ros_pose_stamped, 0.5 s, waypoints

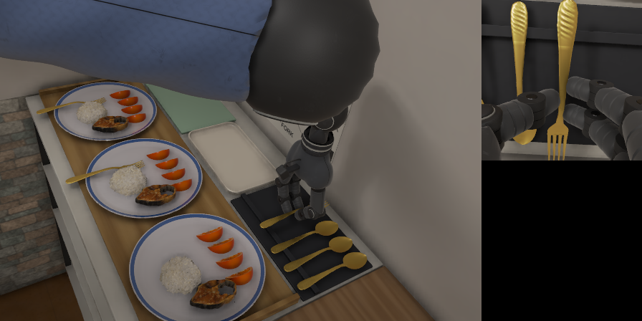R 680 -689 53, 0 -1 -100, 45 89 -1, 3, tips 0 -13 175, 15 13 177, -15 12 177. Base. Camera -2 -874 771, 67 34 -66, 54 -84 12
pose: {position: {x: 0.6797, y: -0.6890, z: 0.0526}, orientation: {x: 0.234, y: 0.972, z: -0.003, w: 0.000}}
gripper: {position: 0.0027}
thumb: {thumb_x: 0.0000, thumb_y: -0.0129, thumb_z: 0.1746}
index: {index_x: 0.0152, index_y: 0.0129, index_z: 0.1771}
middle: {middle_x: -0.0152, middle_y: 0.0116, middle_z: 0.1770}
base: {forward: 0.0000, left: 0.0000, turn_left: 0.000}

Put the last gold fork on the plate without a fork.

pose: {position: {x: 0.6753, y: -0.6857, z: 0.0645}, orientation: {x: 0.234, y: 0.972, z: -0.003, w: -0.001}}
gripper: {position: 0.0000}
thumb: {thumb_x: 0.0000, thumb_y: -0.0050, thumb_z: 0.1714}
index: {index_x: 0.0152, index_y: 0.0060, index_z: 0.1747}
middle: {middle_x: -0.0152, middle_y: 0.0050, middle_z: 0.1746}
base: {forward: 0.0000, left: 0.0000, turn_left: 0.001}
